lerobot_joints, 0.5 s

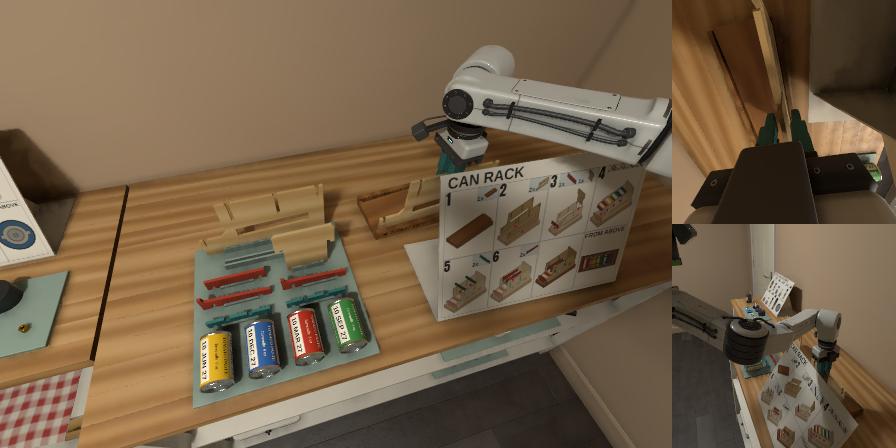R joints 66 79 -97 92 77 -84 124, 847 -269 147, 0 -3 -100, -99 12 0, 22. Torso joints 572. Base. Camera 510 162 606, 56 -27 -79, -43 -90 0
{"j1.pos": 66.3, "j2.pos": 78.8, "j3.pos": -97.3, "j4.pos": 91.6, "j5.pos": 77.0, "j6.pos": -84.0, "j7.pos": 123.8, "grip.pos": 23, "t1.pos": 571.6, "forward.pos": 0.0, "left.pos": 0.0, "turn_left.pos": 0.0}

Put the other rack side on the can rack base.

{"j1.pos": 63.2, "j2.pos": 83.2, "j3.pos": -93.3, "j4.pos": 96.0, "j5.pos": 81.7, "j6.pos": -88.5, "j7.pos": 130.4, "grip.pos": 23, "t1.pos": 571.6, "forward.pos": 0.1, "left.pos": 0.1, "turn_left.pos": 0.0}
